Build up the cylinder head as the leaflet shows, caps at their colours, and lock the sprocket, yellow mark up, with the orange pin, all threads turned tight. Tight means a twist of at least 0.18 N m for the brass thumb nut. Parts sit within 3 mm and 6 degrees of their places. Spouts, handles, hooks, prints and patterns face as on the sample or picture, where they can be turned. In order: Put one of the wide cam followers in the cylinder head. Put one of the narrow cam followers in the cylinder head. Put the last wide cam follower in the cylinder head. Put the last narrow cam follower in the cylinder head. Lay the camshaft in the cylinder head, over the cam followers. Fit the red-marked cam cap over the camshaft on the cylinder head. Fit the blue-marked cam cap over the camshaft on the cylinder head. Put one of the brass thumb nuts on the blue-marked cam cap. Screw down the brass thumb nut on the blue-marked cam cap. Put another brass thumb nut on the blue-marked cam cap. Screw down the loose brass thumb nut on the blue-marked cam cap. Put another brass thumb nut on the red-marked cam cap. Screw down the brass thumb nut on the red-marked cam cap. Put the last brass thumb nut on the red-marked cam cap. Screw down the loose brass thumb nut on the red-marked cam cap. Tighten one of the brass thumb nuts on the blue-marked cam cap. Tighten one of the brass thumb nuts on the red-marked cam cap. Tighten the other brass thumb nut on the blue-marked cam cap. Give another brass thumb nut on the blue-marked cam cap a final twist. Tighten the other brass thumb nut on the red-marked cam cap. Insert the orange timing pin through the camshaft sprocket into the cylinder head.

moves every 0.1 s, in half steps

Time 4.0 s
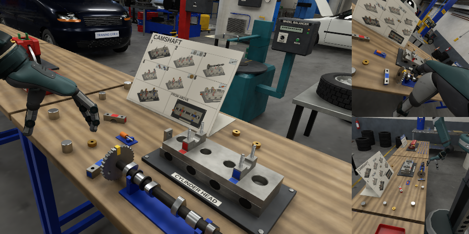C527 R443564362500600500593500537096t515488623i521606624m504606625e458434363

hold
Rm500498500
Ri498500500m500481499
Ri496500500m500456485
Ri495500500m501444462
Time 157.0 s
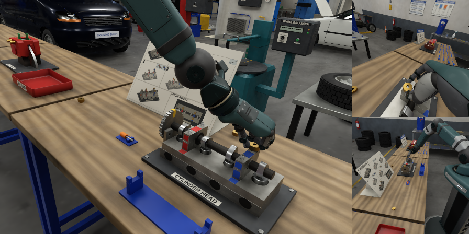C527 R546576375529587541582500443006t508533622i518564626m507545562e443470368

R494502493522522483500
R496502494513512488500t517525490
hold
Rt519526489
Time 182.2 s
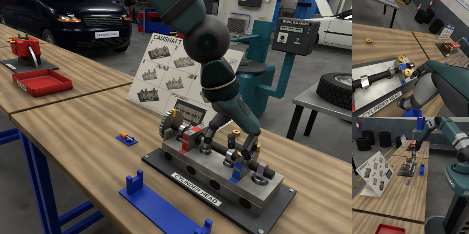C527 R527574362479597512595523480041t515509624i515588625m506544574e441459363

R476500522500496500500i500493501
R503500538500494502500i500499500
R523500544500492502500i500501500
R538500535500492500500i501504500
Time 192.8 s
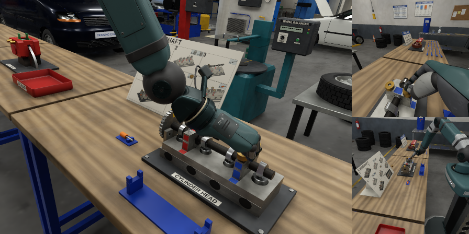C527 R539574363544578545572499431000t521547619i516558626m507545562e444463362

Rt495488504i500499499m500500502
Rt494482505i499506500m500499507
Rt494478505i499511499m500499506
Rt494476505i500511500
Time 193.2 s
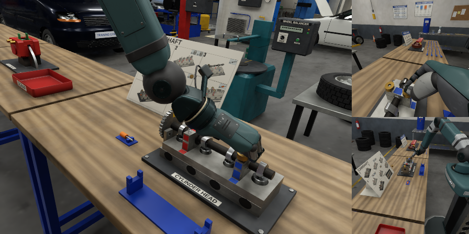C527 R539574363544578545572499431000t521544620i515563626m507543569e443463362

Rt493474505i500508500m500500502
R498510504t492475504m500500502
Rt491475503
Rt490473503i500501500m500500502
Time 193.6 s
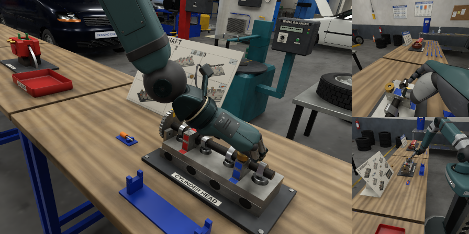C527 R539574363544578545572499430008t520534622i515570626m507543571e443463362

R492514505491492509500t490471502i500501500m500500502
R485514507483484517500t489470502i500501500m500500502
R492512505477478520500t492481501m499500502
R502498500477476518500t502507500
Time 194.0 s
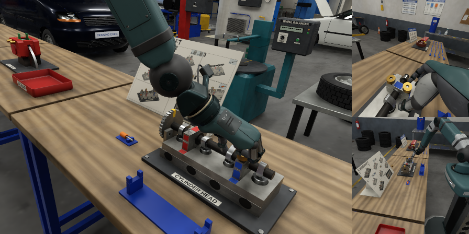C527 R537576364530587539580500439037t510505624i515572626m506543573e443462362

R504496500477474516500t505515500
R504498504477474514500t505514500
R504498504477474512500t503508500
R504498502479474511500
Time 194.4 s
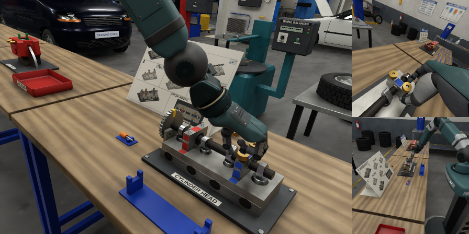C527 R537576364514595528590500456022t515521625i515572626m506543574e443462363

R504498504479472509500
R502500504477472508500
R502498504480472507500
R502498504480472507500
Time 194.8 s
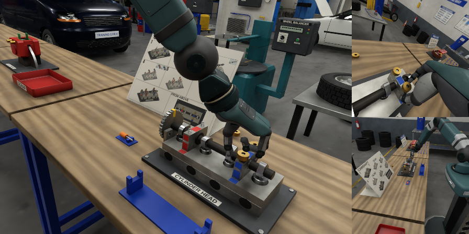C527 R537576364504599515597500475021t515521625i515572626m506543574e443462363

R502498504480470505500
R502500504480470503500
R502500504480470503500
R500500504480470501500
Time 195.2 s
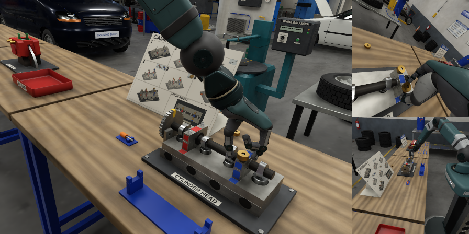C527 R537576364500600499600500497021t515521625i515572626m506543574e444463364

R500500504480470499500
R500500506480472499500
R500500504486480499500
hold
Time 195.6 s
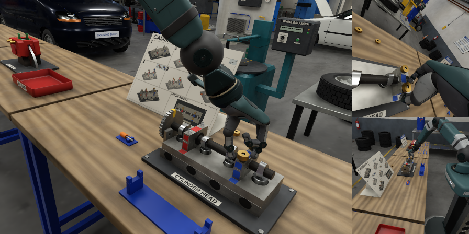C527 R538576365502599487599500514021t515521625i515572626m506543574e444463365

hold
Rt500503500i500496500
Rt500505500i500494500
hold
Rt500505500i500494500
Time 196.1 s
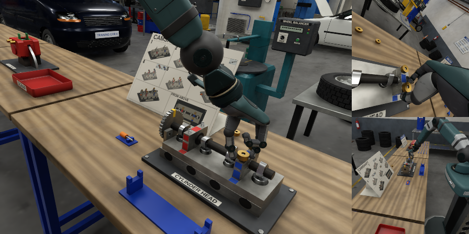C527 R538576365502599487599500514015t515525625i516567626m506543574e444463365

Rt500505500i500494500
Rt500505500i500499500
Rt500505499
Rt500509497i501488496
Rt502520493i503476491m501500497
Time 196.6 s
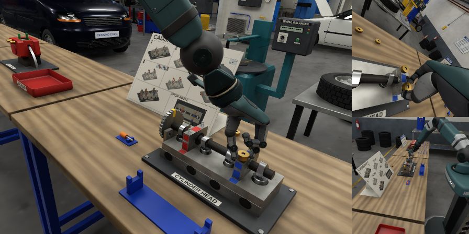C527 R537576365502599487599500514010t515530624i516566626m506543574e444463365

Rt502523491i504471489
Rt503522493i505475491m500500497
R498498498508510501500t503525491i503473489m500500497
R498500498516522501500t504528489i498471487m500500497
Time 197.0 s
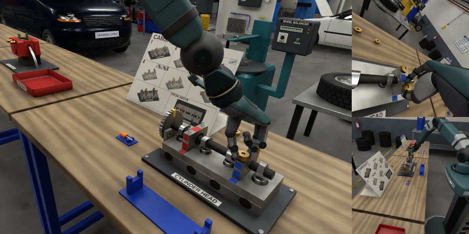C527 R538576364502599489599499511007t515530624i523562626m506543570e444463365

R498500498520528501500t504529488i498470486m500500497
R498498496520528501500t506529488m500500497
R499498492520530499500t510529488i503470486m500500497
R499498490522530498500
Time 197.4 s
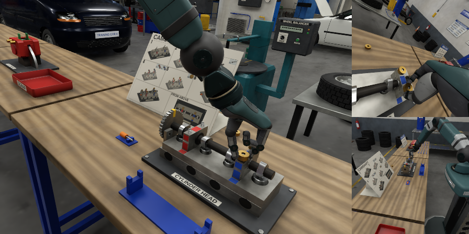C527 R538576365501600504600500491007t509531624i517563625m506543567e444463365

R497498490522530498500t514529488m500500497
R497498488522530496500
R497500488522530494500
R495500486522530494500t517529488m500501499
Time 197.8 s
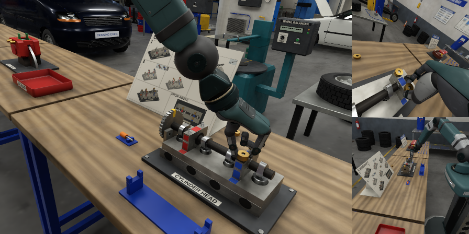C527 R538576366505598517596500473006t511532623i518562625m506543564e443463364

R493500483523530492500t509527489
R493500483523530490500
R491500483523528490500t498522490m500501499
R487498481521528489500
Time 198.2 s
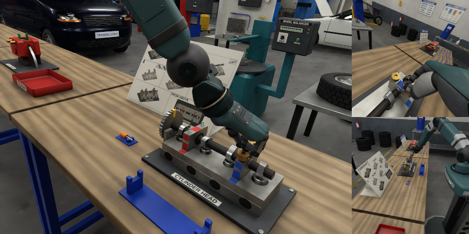C527 R539576366517594530589499453000t525547619i518557624m506544563e443462363

R481498483523526488500t494507496i503477488
R479498485523526486500
R479500485523524484500
R477500484521522483500t494510496i503475488
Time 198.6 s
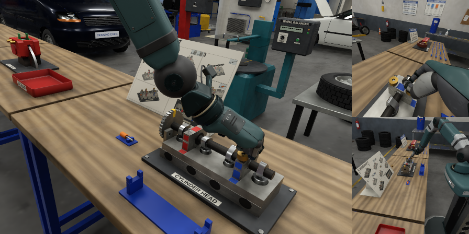C527 R539576366535584541577499437000t525549618i518555624m506545562e444463363

R477498484515516489500
hold
R481498487t494512494i503474487
hold
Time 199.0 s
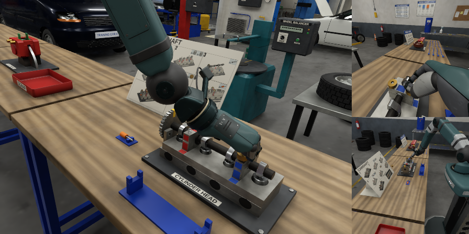C527 R539576365542579544573499432000t525549619i518555625m506545562e444464363

Rt496511495i503474486
Rt495505498i502480490m500499502
Rt492490503i499497497m500498507
Rt490477505i498512500m500500508
Rt490474505i498515500m500500510
Rt488472505i498515501
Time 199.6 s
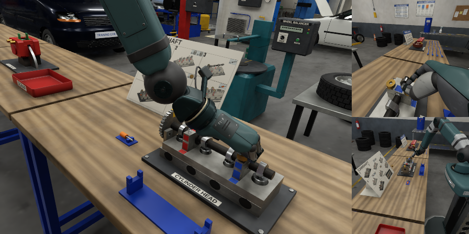C527 R538575364542579544573500431002t525537622i516564625m506544571e443463362

Rt487476502i498509500m500499504
R500508502500500500500t488482500i499503500
Rt498495500i500502500
Rt502504500i500500501
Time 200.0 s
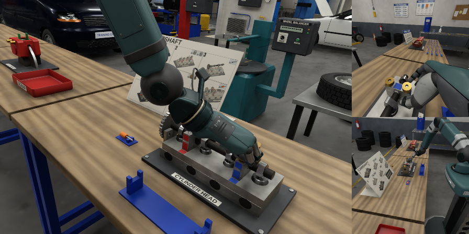C527 R537576364542579544573500431029t511514624i515573625m506543575e443463362

R502498500491492507500t504507500
R506498500483484515500
R506496500479478517500t501503500
R504496500477476516500
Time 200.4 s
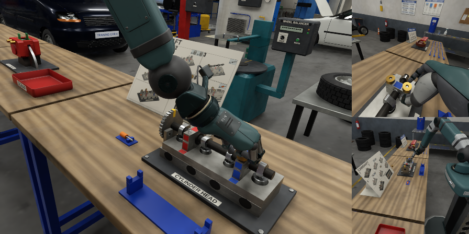C527 R537576364531587539579500439023t515520624i515573626m507543574e443462362

R504496502477474516500i500500499
R504498502477474514500
R504498504477474512500
R504500504479472511500
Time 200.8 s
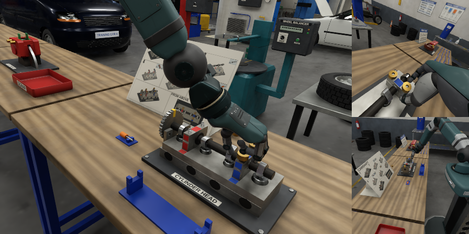C527 R537576364515595528589500455022t515521624i515573625m507543574e443462363

R504498504477472510500
R502498504477472508500
R502498504478470506500
R502500504480472505500
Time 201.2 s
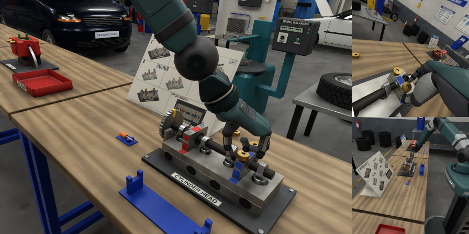C527 R537576364505599516596500473022t515521624i515573625m507543574e443463364

R502500504486480503500
hold
R500498500
hold
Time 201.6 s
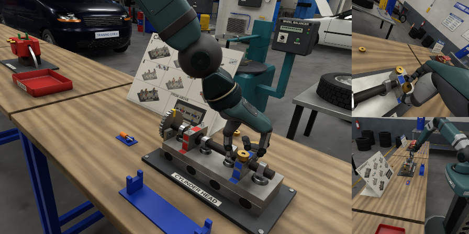C527 R537576364501600508599500484022t515521624i515573625m507543574e444463364

Rt500503500i500498500
Rt500505500i500496500
hold
R500500498508510499500t500504500i500496500
R498500498516522497500t500504500i500496500
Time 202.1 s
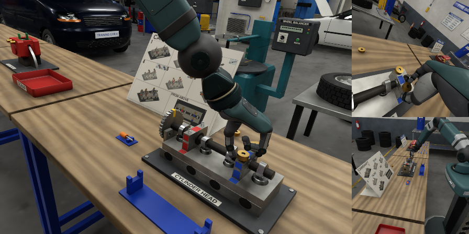C527 R537576364502599510598500482016t515525624i515569625m507543574e444463364

R498500496520528495500t500504500i500496500
R496500496520528493500t500504500i500496500
R496502498521526491500t500504500i500496500
R496502498521526491500t500499500i500498500
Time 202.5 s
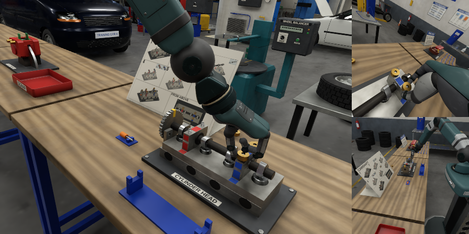C527 R537576364510597524593500462011t515529624i515566625m507543574e443462363

R496502496521526491500t501508498i501492498m500500499
R496502496521526489500t502520493i503481493m500500497
R496502498521526487500t504530488i505471488
R494502498521524485500m500500497
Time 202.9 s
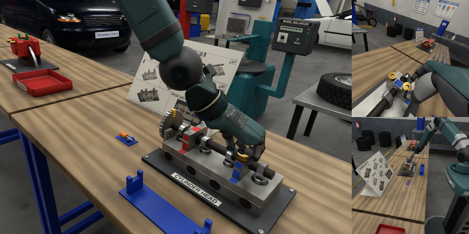C527 R537576364523591535584500445007t513531624i516564625m507543572e443462363

R494502496521524483500i505472488m500500497
R494502496521522483500m500500497
R494502496515514489500m500500497
R496502496506506494500
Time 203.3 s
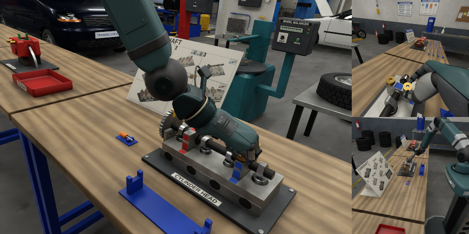C527 R537576364538582543575500434007t511532623i515565625m507543569e443462362

Rt509527489m500500497
hold
Rt509523491i505475490m500500498
Rt504510497i502489497m500500501
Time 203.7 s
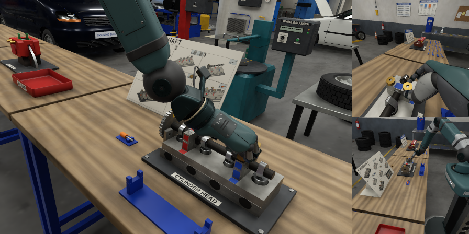C527 R537576364539581543574500433006t512533623i518565626m507543566e443463362

Rt500499500i499501500
Rt498497500i498502500
Rt498495500i498504500
Rt501493501i499505500m500500503
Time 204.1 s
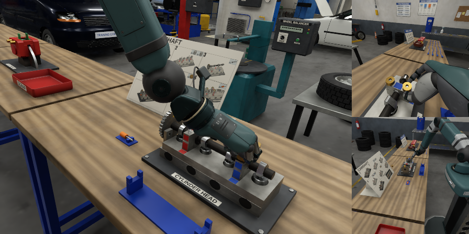C527 R537576364539581543574500433011t511530623i516568626m507543567e443463362

Rt503493501m500500505
Rt504495501i500501500m500500505
Rm499500504
Rt502500500
Rt501500500
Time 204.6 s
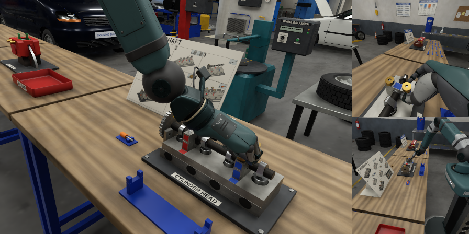C527 R537576364539581543574500433019t515523624i516571626m506543573e443463362

hold
hold
R498474498t500498500i499501499
R498450500
R514448529500496500500
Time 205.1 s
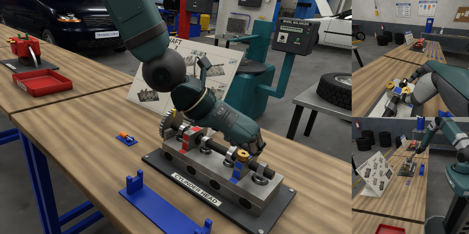C527 R537569364539581543574500433020t515522624i515571625m506543574e441459362

R532464564500490502500i500501500m500500501
R546486585500486500500
R548506589500486500500
R546520589500486500500
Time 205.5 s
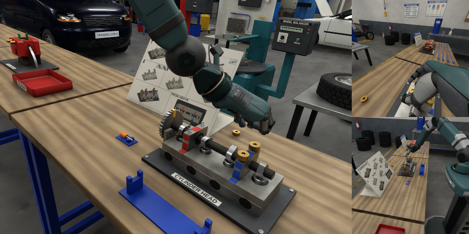C527 R546568382534581547581500441021t515522624i515572625m506543574e443461369

R546528587500486500500
R544538587500486500500
R542546583500488498500
R541556577500490498500
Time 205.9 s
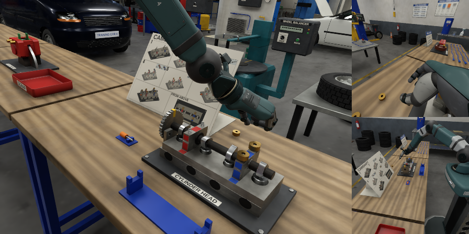C527 R555576400529581550586500449021t515522624i515572625m506543574e448474377

R537562571500490498500
R532570562500492500500
R527574550500494500500
R518566535500496498500
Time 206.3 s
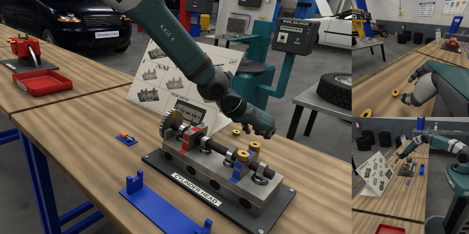C527 R562591412526582551589500454021t515521624i515572625m506543574e453493383

R511550521
R503528508
R500510502500500500500
hold
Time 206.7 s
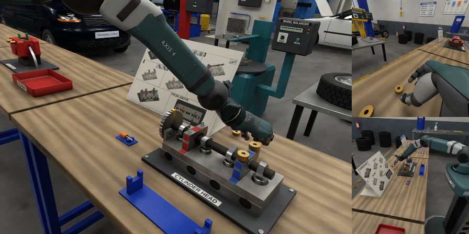C527 R563596414526581552589500455021t515521624i515572625m506543574e453501384

hold
R507510509
R517520517500498500500
R517526521
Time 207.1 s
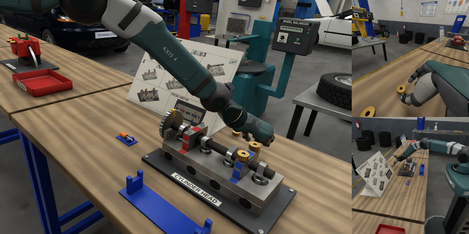C527 R565599416525582552590500456021t515521624i515572625m506543574e453506385

R513524519500498498500
R509522515
R507520513500498500500
R503512508
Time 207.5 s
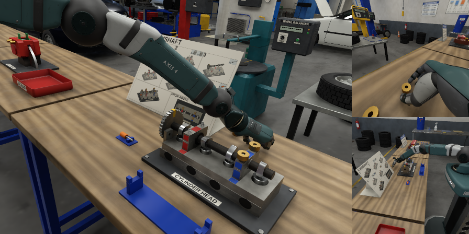C527 R567603420525582552590500457021t515521624i515572625m506543574e452517386

R502504502
hold
Rt501505500i500497500
hold
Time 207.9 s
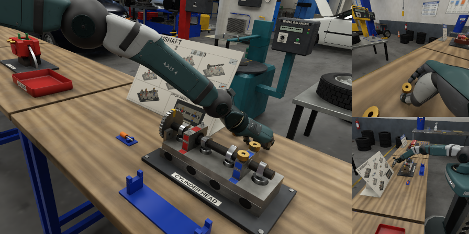C527 R567603420525581552590500457020t515522624i515572625m506543574e452518386

Rt500504500i500496500
Rt500503500i500496500
Rt500503500
Ri500496500
